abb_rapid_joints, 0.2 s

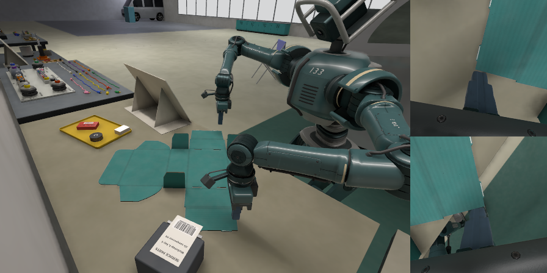R joints 106 51 -121 122 -91 71 -103, 374 -211 62, 0 -3 -100, -13 -99 3, 0. L joints 85 65 -94 100 -95 84 -151, 449 351 63, -1 4 -100, -13 -99 -4, 0. Torso joints 354. Base. Camera 610 747 554, -14 -85 -51, -99 15 3
T_ROB_R: MoveAbsJ [106.1,50.5,-121.1,121.9,-91.5,71.0,-103.4], vmax, fine, tool0;
T_ROB_R: g_MoveTo 0.0;
T_ROB_L: MoveAbsJ [85.2,64.7,-94.4,100.4,-95.3,83.6,-151.1], vmax, fine, tool0;
T_ROB_L: g_MoveTo 0.0;
Set_torso [354.0];
Set_base [0.0,0.0,0.0];

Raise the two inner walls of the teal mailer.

T_ROB_R: MoveAbsJ [105.4,53.5,-122.2,120.1,-92.7,70.5,-107.7], vmax, fine, tool0;
T_ROB_L: MoveAbsJ [84.1,64.1,-94.4,95.3,-95.6,82.2,-155.5], vmax, fine, tool0;
